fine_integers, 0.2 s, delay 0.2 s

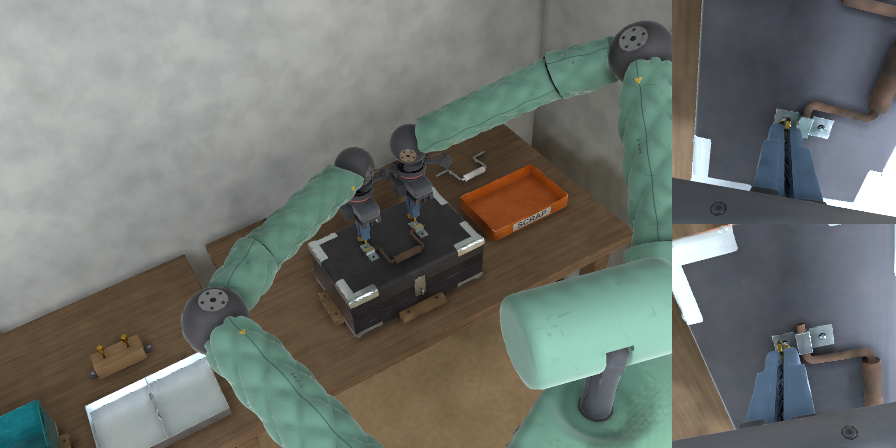R 769 -346 188, 0 0 -100, -97 22 0, 3. L 801 -213 188, 0 0 -100, -97 23 0, 3. Base. Camera -159 486 1413, 59 -39 -70, -64 -76 -12
76895,-34585,18790,-19562,24569,-5,269,80101,-21334,18837,19495,-24600,5,271,0,0,0

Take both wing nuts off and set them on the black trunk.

78255,-35613,18728,-19561,24570,-2,0,81767,-21082,18779,19490,-24602,3,0,3,19,0
